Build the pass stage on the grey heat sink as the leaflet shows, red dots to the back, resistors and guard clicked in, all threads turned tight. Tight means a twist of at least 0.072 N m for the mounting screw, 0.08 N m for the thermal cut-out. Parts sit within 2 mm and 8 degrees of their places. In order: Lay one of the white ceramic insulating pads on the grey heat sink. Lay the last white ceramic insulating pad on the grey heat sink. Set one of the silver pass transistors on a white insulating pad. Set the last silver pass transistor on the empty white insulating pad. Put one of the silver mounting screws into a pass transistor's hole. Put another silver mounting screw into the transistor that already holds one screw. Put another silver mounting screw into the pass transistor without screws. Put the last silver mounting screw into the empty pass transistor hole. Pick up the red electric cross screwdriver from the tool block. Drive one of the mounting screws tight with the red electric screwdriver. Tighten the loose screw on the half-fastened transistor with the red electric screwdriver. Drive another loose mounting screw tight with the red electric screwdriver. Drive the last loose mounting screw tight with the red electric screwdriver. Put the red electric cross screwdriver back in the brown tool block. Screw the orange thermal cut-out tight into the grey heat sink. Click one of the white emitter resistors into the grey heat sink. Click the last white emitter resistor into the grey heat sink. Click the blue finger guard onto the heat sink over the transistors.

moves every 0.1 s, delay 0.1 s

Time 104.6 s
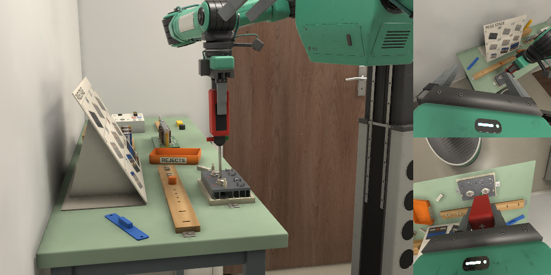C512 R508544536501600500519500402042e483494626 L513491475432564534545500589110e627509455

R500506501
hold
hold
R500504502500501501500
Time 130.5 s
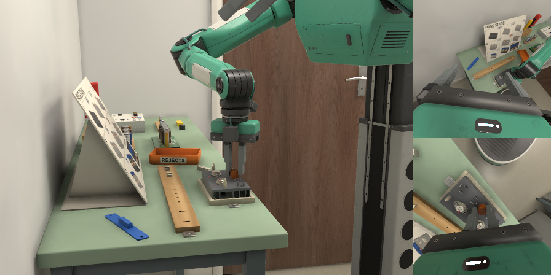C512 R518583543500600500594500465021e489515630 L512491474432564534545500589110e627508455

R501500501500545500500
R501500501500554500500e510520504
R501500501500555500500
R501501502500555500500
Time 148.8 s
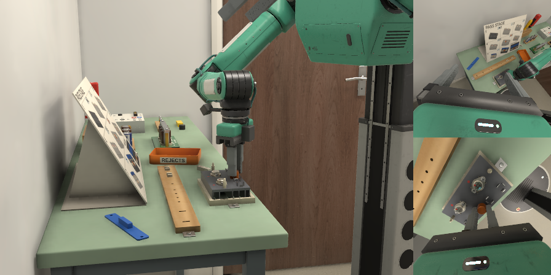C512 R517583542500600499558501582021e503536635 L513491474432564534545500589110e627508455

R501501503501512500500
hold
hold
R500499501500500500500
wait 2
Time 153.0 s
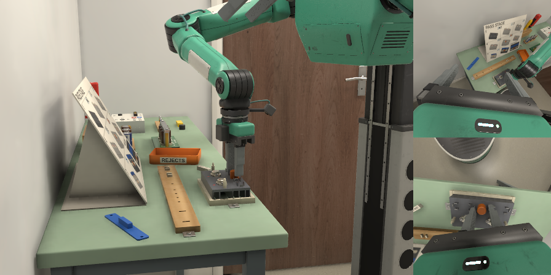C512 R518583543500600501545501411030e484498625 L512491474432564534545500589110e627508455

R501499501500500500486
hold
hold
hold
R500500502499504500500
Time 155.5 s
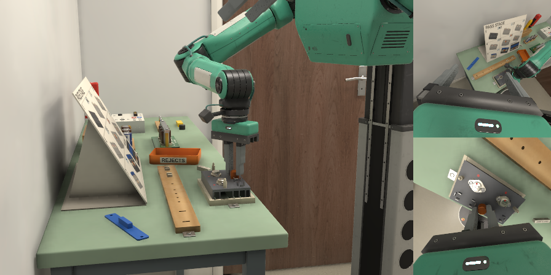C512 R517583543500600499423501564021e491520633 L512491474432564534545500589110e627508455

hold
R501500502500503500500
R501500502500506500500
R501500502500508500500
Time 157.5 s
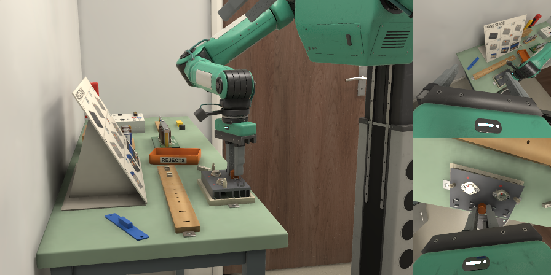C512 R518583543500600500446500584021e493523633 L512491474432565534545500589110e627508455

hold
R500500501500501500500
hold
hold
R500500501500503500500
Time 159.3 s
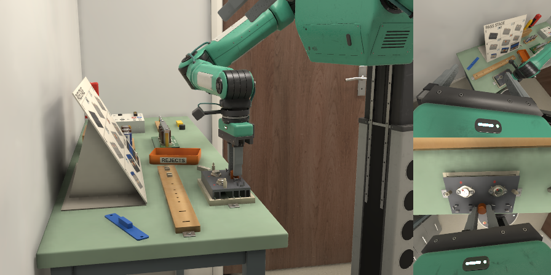C512 R518583543500600500469500595021e495526633 L512491474432564534545500589110e627508455

hold
hold
R501500502500503500500
R501500502500506500500
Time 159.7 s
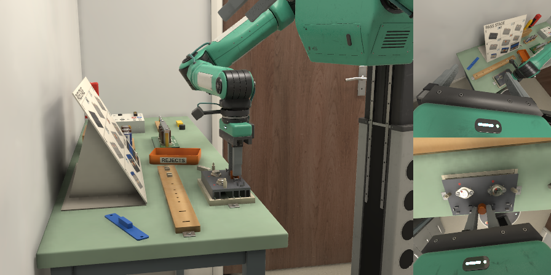C512 R517583543500600500473500596021e495526633 L513491474432564534545500589110e627508455

R501500501500508500500
R501500501500509500500
hold
hold
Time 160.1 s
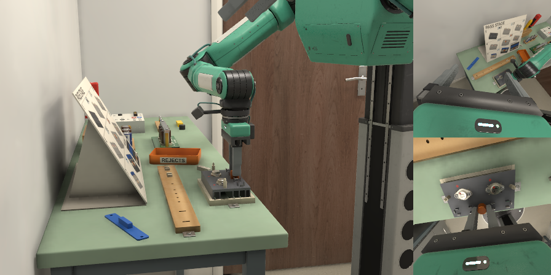C512 R518583543500600500483500599021e496527634 L513491474432564534545500589110e627508455

R500500502500501500500
hold
R500500502500502500500
R500500502500506500500
R500500502500511500500e505507500
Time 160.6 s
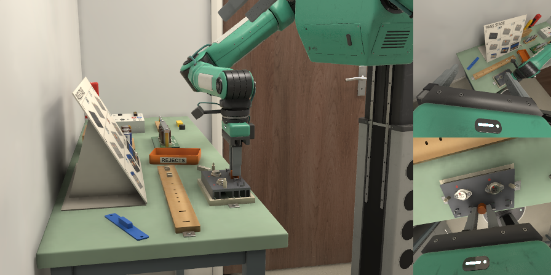C512 R518583543500600500485500599021e496528634 L513491474432564534545500589110e627508455

R500500502500512500500
R500500502500510501500
R500500502500506501500
hold
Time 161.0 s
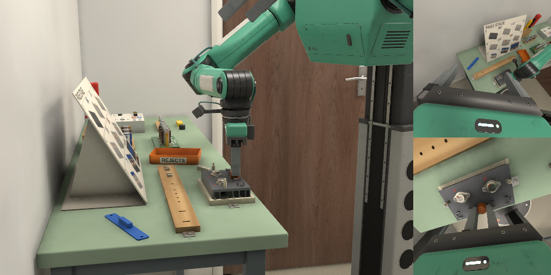C512 R518583543499600499500501600021e497530634 L513491474432564534545500589110e627509455

hold
R500500502501500500510
hold
hold
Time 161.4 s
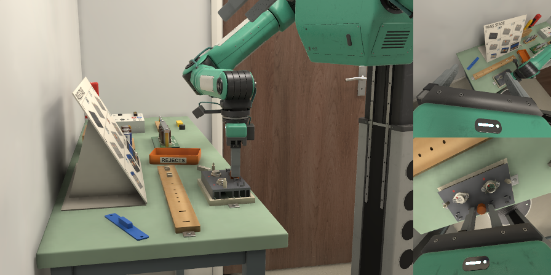C512 R518583543499600500501500600031e498530634 L512491474432564534545500589110e627509455

hold
R500498501499500500484
hold
hold
hold
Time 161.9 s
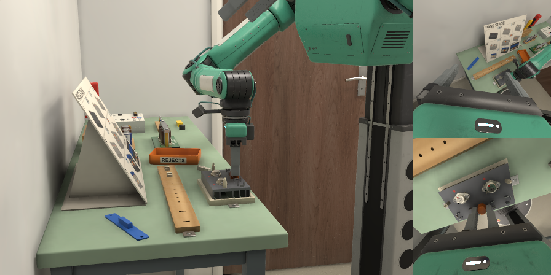C512 R518583543500600500501500600020e498530634 L513491474432564534545500589110e627509455

R500499502500503500500
R500499502500509500500
R501499502500512500500
R501499502500511500500
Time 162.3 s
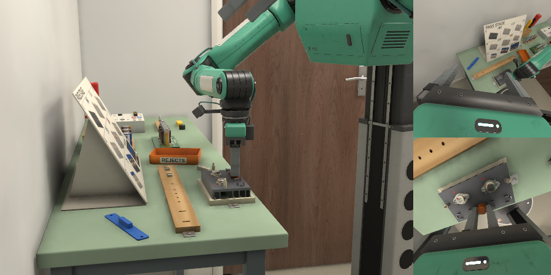C512 R518583543500600500506500600020e498531634 L513491474432564534545500589110e627508455

R500499502500508500500
R500499502
hold
hold
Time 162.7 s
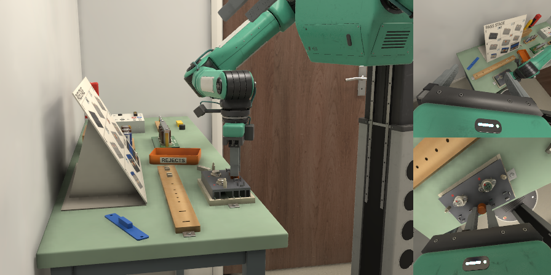C512 R518583543500600499517501599020e499532635 L513491474432564534545500589110e627508455

R500499502501502500510
hold
hold
hold
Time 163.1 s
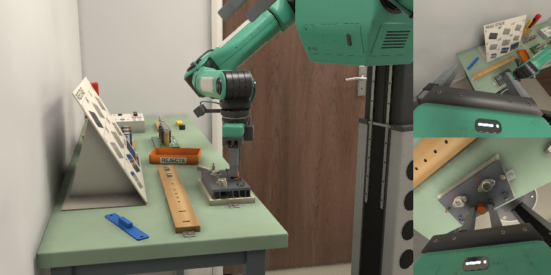C512 R517583543500600500518500598030e499532634 L512491474432564534545500589110e627508455

hold
hold
R501493501 L500505510500500500460
R500487502 L498512520500500500460
R497481507500499502500 L496521533500502500460
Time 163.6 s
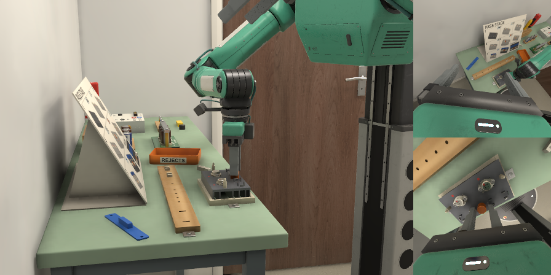C512 R518581543500600500519500598030e499532634 L512492477432564534545500589098e627509455

R492479515500498505500 L495528542500503500460
R484479528501498510500 L494532547500504500465
R477481540502497514500 L494532548500504500500
R472484547503497516500e475472531 L494531548500505500500
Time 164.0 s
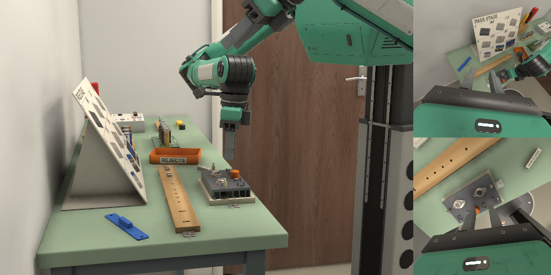C512 R513573551489599501516501599030e495528638 L510505494433564537549500587034e626516458

R472488549503497517500e476470534 L494532548500505500500
R472491548502497517500e478468535 L494532547500504500500
R472493548502496517500e481468536 L495533547500504500500
R472493549502497516500e485471537 L495532547499505500500
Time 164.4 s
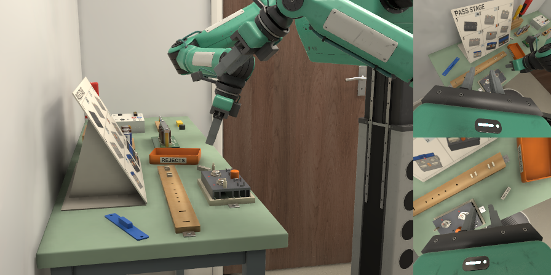C512 R501569571465594503511501599030e485516653 L507519514436565542554500584034e622525464

R472494549502497516500e487468536 L495532547499505500500
R472494549502497517500e491471537 L494532547500504500500
R472493548501497517500e497478540 L494533547500504500500
R473493548501497516500e502485544 L495533547500504500500
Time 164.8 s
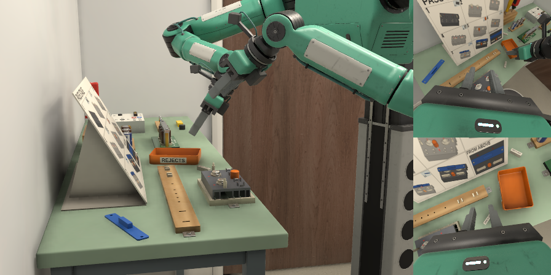C512 R487566594440580503505501600030e480501674 L504535536439565546561500579034e615537474

R474493547501497516500e504486546 L495532546500504500500
R477493543501497513500e505482539 L495532546500505499500
R481494535501498509500e498467522 L495532546500505500500
R486496526e496466511 L495533546500504500500
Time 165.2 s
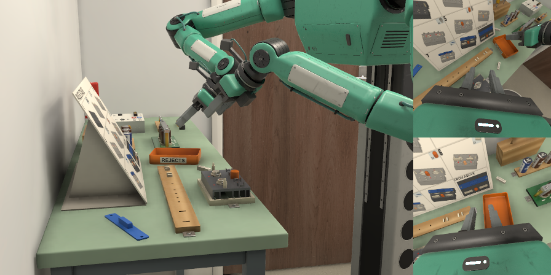C512 R479563611428569501501500600030e482496688 L502548553443565550565500576034e611544482

R491498517e497474505 L495533545500504500500
R497499508 L495533545500504500500
L496533544500504500500
L496535544500504500500
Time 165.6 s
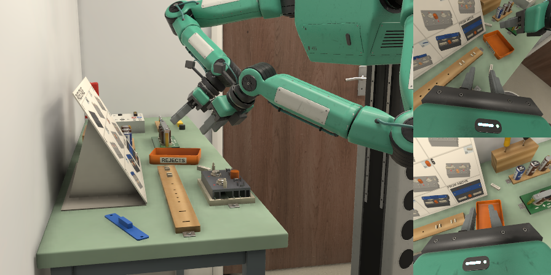C512 R475563617426567501501500600030e480485692 L500563573446565553570500572034e606552495

L496536541500504500500
L497536535500503500500
L498533527
L499527515
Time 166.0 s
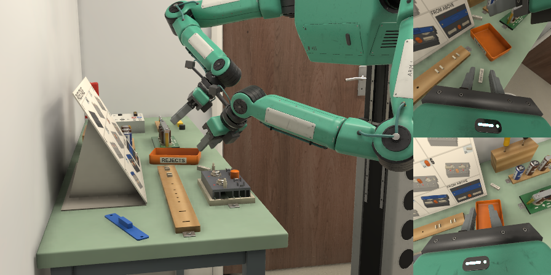C512 R475563617426567501501500600030e481485692 L498578589449566556573500568034e603558507

L500518505
L501508501
L502502500
hold
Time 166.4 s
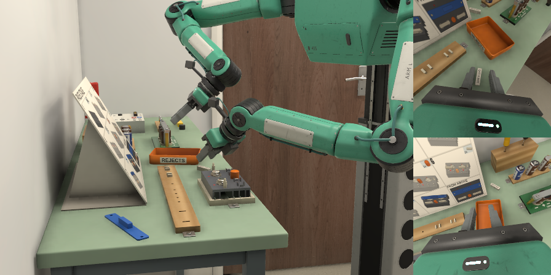C512 R475563617426567501501500600030e480485692 L497585592449565556573500568034e603560511

hold
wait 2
R502499499 L501498499
hold
R502499499
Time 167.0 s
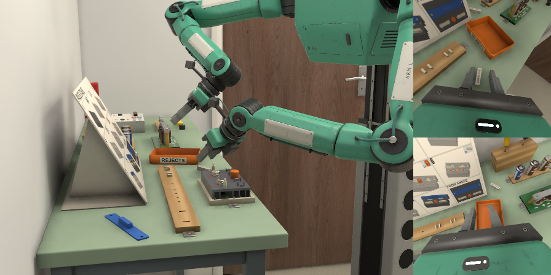C512 R475563617426567501501500600030e480485692 L497585592449565555573500568034e604560511

R502499499
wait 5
L499503499500501500500
L498508499
L497511499
